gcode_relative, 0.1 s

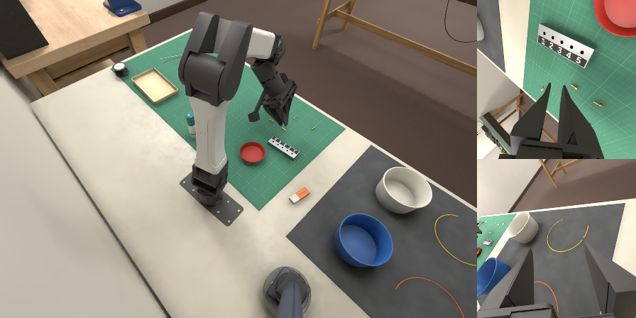R 302 -360 940, 75 55 -37, 44 -83 -35, 75. L 365 279 892, 23 -52 -82, -3 84 -54, 18. Camera -107 47 1453, 41 37 -83, 66 -75 0

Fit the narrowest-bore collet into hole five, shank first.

T2 G91 G1 X3.3 Y1.8 Z0.4 A0.5 B-4.4 C-7.0 S17.7
